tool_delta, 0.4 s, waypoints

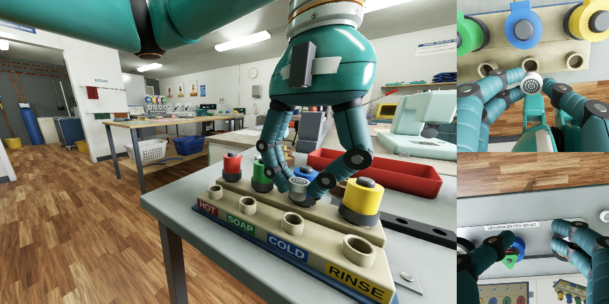R 447 45 -135, 1 100 0, -79 1 62, 40, tips 0 -29 146, 12 28 147, -12 28 146. L 86 84 166, 1 100 -1, 71 -1 -70, 16, tips 0 17 145, 12 -17 146, -12 -15 147. Base. Camera 187, 0 28 96, 100 0 0

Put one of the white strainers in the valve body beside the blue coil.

R500500500500500500501t500500500i500500500m500499500 L502497519500500500485t500493498i500506498m500506498 B500500500
